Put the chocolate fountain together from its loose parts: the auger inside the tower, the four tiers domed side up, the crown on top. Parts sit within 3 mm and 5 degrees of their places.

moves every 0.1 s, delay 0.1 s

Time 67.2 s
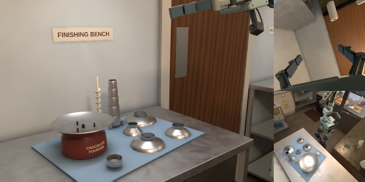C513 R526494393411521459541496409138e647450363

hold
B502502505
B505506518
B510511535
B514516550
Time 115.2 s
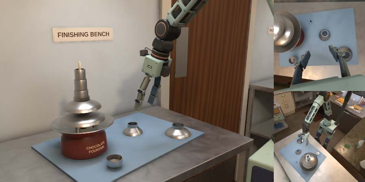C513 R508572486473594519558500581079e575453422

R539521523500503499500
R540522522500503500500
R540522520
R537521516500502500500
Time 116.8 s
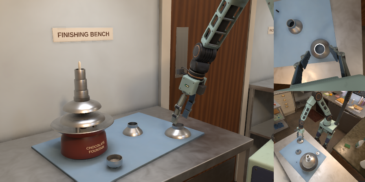C513 R543592503475594521564500577079e588459438

R495515503
R496512503
R498508502
R499504502
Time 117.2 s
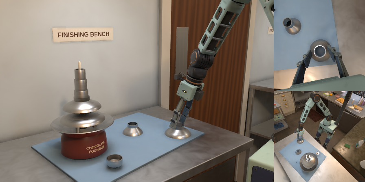C513 R541598504475595521564500577065e586463443

hold
R500500500
R500500499501500500460
R500500500501500500460
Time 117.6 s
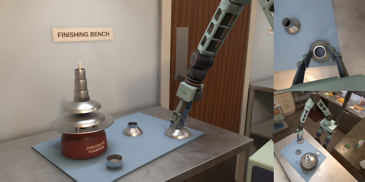C513 R541599505475594521564500577065e586463444

R500500500500500500460
R500500500500500500460
R500500500500500500490
R500500500500500500490
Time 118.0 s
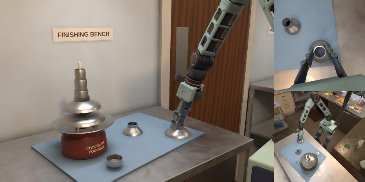C513 R541599505475594522564499577048e586463444

R500500500500501500490
hold
hold
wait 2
R500493500
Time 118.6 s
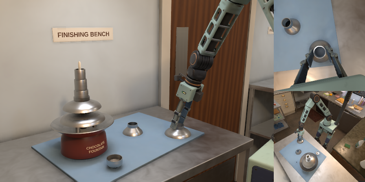C513 R541599505475594522564499577048e585463443

R499484500
R496472498500499500500
R492462497
R484457494500499500500
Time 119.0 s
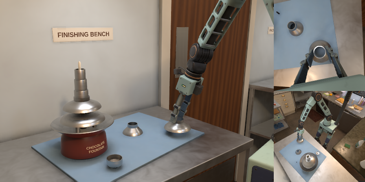C513 R540590504475594522564499577048e586460439

R476457490499498500500
R469461487499498500500
R466463486500498500500
R464465485500498500500
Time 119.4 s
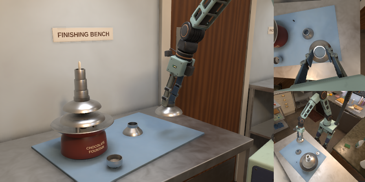C513 R528571499474594521562499579048e584453427

R463464485500497500500
R464465486
R464463486500498501500
R465462487500497501500
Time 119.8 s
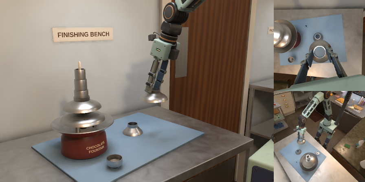C513 R512555493474594520559499581048e580450419

R466461488500497500500
R468460488500498500500
R468459488500498500500
R468459488500498501500
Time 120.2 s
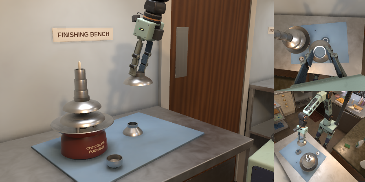C513 R497537487473594519556499583048e578449415

R468461489500498501500
R466462488500497500500
R464464487
R460469486500498500500
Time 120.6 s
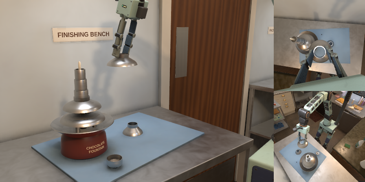C513 R483520482473595518553499585048e573451416

R456476485500497501500
R452487483
R452497483500498501500
R457505484
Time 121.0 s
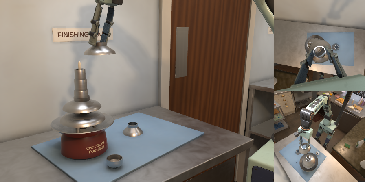C513 R463511475472595517551500586048e560457420

R466511488501499501500
R478513492501499501500
R487515495
R495522498
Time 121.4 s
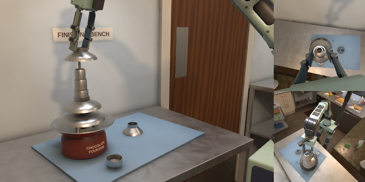C513 R450516470472594517549499587048e548464421

R499530500
R501532500e505499505
R501530500e504500505
R501522500
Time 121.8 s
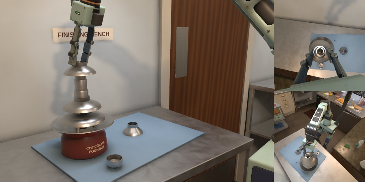C513 R449529470472594517549499587048e549464422

R500514499
R500508499
R500504500
hold
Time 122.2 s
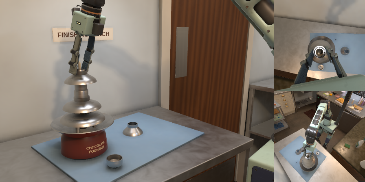C513 R449535470471594517549499587048e550465422

hold
R500503500
R500507500
R500508500
R500507500
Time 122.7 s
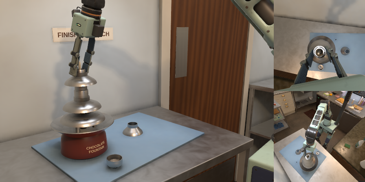C513 R449537470471594517549499587048e549465422

R500506500
R500506500
R500504500
R500502500
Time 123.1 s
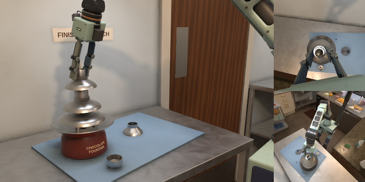C513 R449540470471594517549499587048e549465423

hold
hold
hold
R500507499499500500500
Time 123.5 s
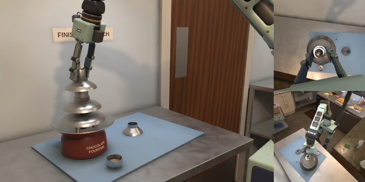C513 R449540470471594517549499587048e549465423

R500514499
R500516500
R501512500
R501508500
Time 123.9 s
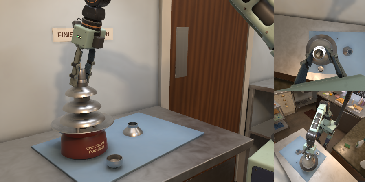C513 R449546470472594516549500587048e549466423

R500505500500500501521
hold
hold
hold
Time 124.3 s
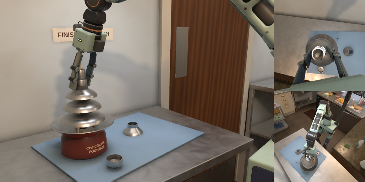C513 R449548470471594516549500587067e549466424

hold
hold
R506498497
R514496494
R525496491500502500500
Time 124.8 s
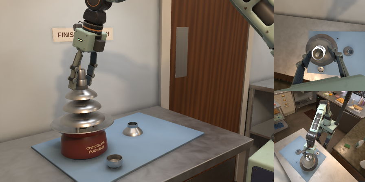C513 R450547469471594516549500587069e550465423

R535498491501504500500
R540502497501505501500
R543507505500506501504
R542515515500506501500
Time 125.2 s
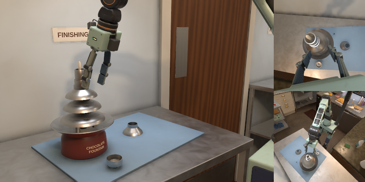C513 R464547466470594519553500585069e561456417

R539521522501506501500
R534526527501506500500
R529529530501507500500
R523533532501507501500
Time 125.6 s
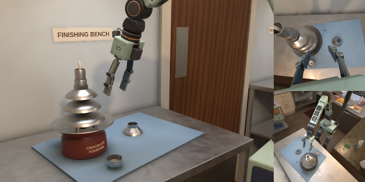C513 R481555475470593523561500579073e569452416

R519535533501507501500
R517536534501506501500
R514536533501506501500
R512537532501507501500
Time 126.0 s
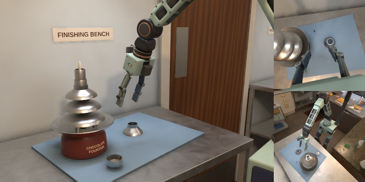C513 R490570489471592527569500573073e566457424

R508535529501506501500
R506531524502505501500
R504524518
R502516512501502500500
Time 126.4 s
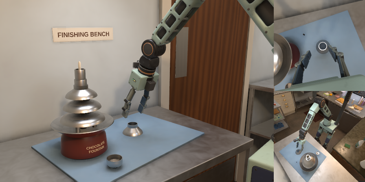C513 R495586502473591530575500566073e561465434

R501510507
R501506503
R501503502
hold
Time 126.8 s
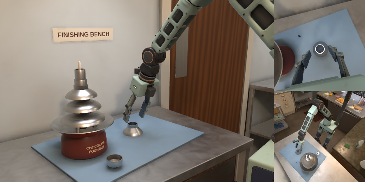C513 R495591506473591531576500565073e559468437

hold
R500500500
hold
R500501500
R499505501
R497509503500500500486
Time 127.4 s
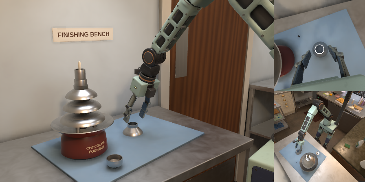C513 R495592506473591532576500565073e559468438

R496512504
R496512504
R497510503
R498506502
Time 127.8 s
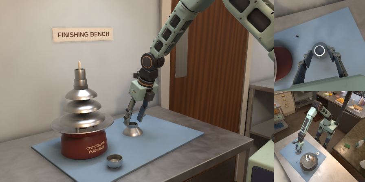C513 R494597508473591531576500565059e556472440

R499504501
hold
hold
R500500500500499501460
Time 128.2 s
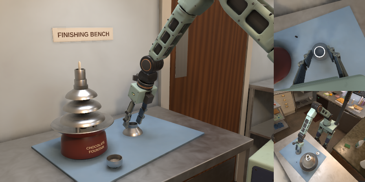C513 R493599508473591532576500565059e555473441

R500500500500499501460
R500500501500500500460
R500500500500501500460
R500500500500500500490
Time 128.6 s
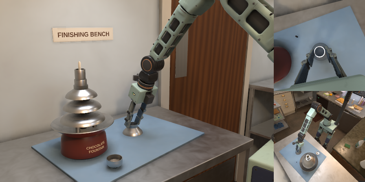C513 R493599508472591531576500565043e556473442

R500500500500500500490
R500500500500500500490
R500500500
hold
hold
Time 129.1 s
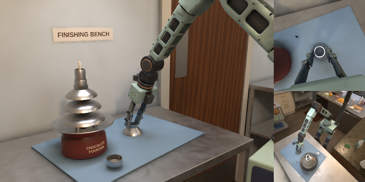C513 R493599508472591531576500565042e556473441

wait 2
R500493500
R499484500
R497472498500499500500
R494463495500498500500
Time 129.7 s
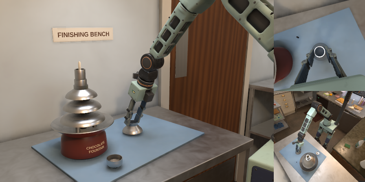C513 R493595508472591531576500565042e557472440

R490456491500496500500
R486453489500495500500
R483453487499495500500
R482454486499495500500
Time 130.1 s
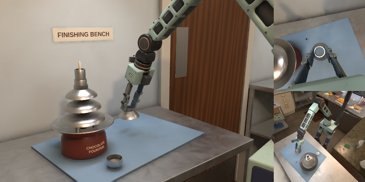C513 R489577505471591530572500569042e562464434

R482453485500495500500
R482453485500495500500
R481453485500494500500
R482454486500494500500
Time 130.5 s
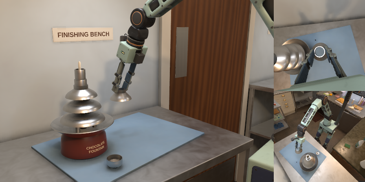C513 R481556498469591528567501574042e565458427

R482454485500495500500
R481454483500495500500
R480455482500495500500
R480456482500495501500
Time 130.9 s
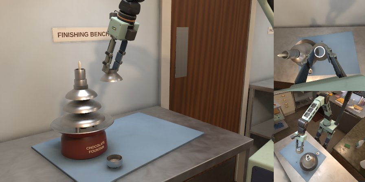C513 R473535491467591525560500580042e566456423

R478458480500495501500
R477462478500495500500
R476471477500495500500
R475481476500496500500
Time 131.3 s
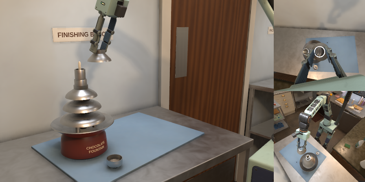C513 R464516482465591522554500584042e563456420

R476494477500497500500
R477505479500497501500
R482513484500498501500
R489517489
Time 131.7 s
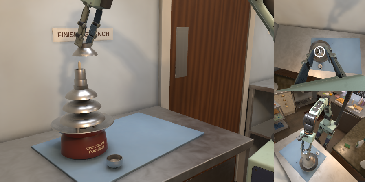C513 R453513472463591520549501587042e557459419

R495521495
R499523499
R501519500e503500505
R501513500e502500505
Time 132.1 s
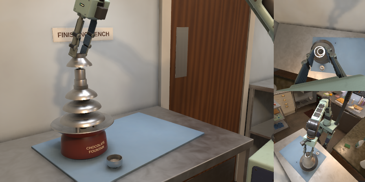C513 R450522469463591520549501587042e556459419

R500507500
R500504500
hold
hold
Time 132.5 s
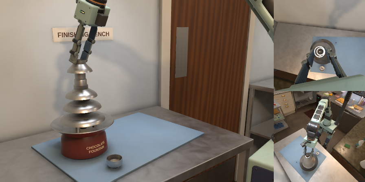C513 R450526469463591520549501587042e556459420

hold
R500500500
hold
R500503500
R500506500
R500508500
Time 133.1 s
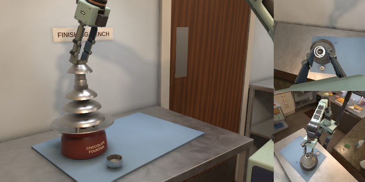C513 R450526469463591520549501587042e556459420

R500508500
R500507500500499500500
R500505500
R500504500
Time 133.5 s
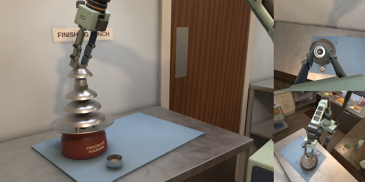C513 R450530469463591520548501588042e556459420

hold
R500501500
hold
hold
R500507500
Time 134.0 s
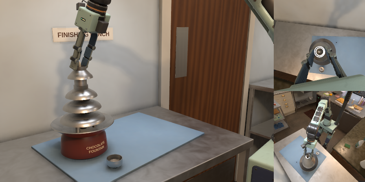C513 R450531469463591520548501588042e556460420

R500513500
R500515500500501500500
R500512500
R500508499
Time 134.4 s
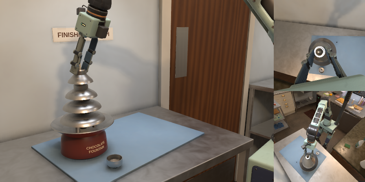C513 R450536470463591520549501587042e555460421

R500504500500500500521
hold
hold
hold
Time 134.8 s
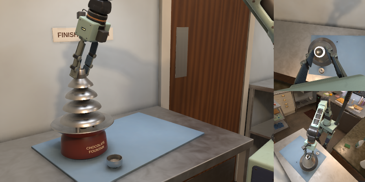C513 R450538469463591520549501587052e555460421

hold
hold
R505498497
R512497492500501500500
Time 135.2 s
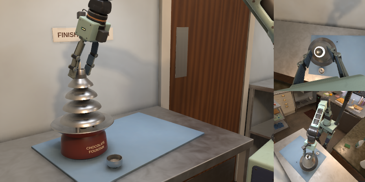C513 R450538469463591520549501587063e555460421

R522500486500503499500
R529507480499505499500
R530517476499507499500
R530527474499509498518
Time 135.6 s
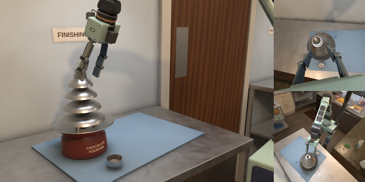C513 R460540462465591521554501584063e562455415

R526535473498509497500
R522539474498508498500
R518541476499508498500
R516543477499509498500
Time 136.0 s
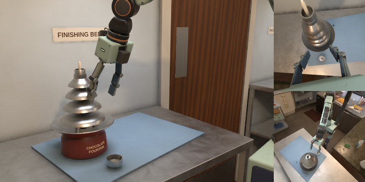C513 R471555451470592524564501576081e566451408

R514544478498509498500
R514545480498508498500
R513544482499508498500
R511544484499508498500
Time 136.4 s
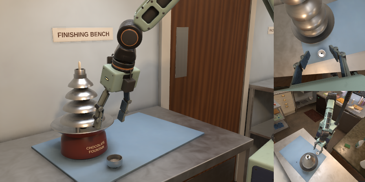C513 R477575441476594525574501567081e560453405

R508538487499507498500
R507530491499505499500
R504521495
R503514497500501500500
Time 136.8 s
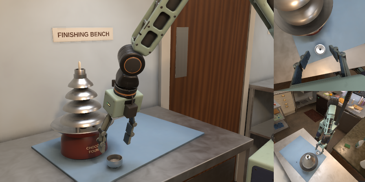C513 R481591436480594526580500560081e550457402

R502509499
R500504500
hold
hold
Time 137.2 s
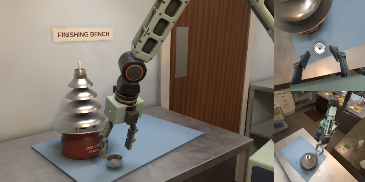C513 R481594436480594526580500560081e547459401

R500500500
hold
R500501500
R499505501
R498511502499500500486
R496515504
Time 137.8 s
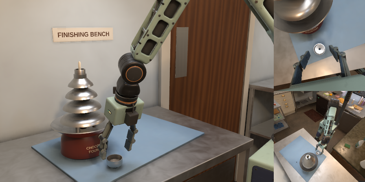C513 R481596436480594526580500560081e546460401

R496517505
R497514503
R498509502
R499504501
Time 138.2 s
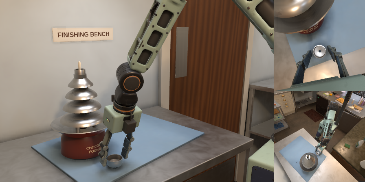C513 R479602438480595525580501560067e541464403

R500502501
R500501501
hold
hold
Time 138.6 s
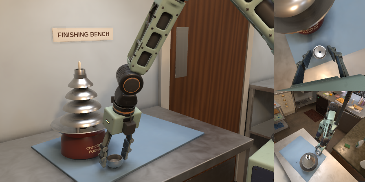C513 R479603438480595525580501560067e540465403

R500500500500500500460
R500500500500500500460
R500500500500500500460
R500500500500500500460
R500500499500500500460
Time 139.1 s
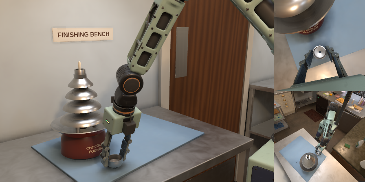C513 R479603438480595526580501560051e540465403

R500500499500500500490
R500500500500500500490
R500500500500500500490
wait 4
R500493500
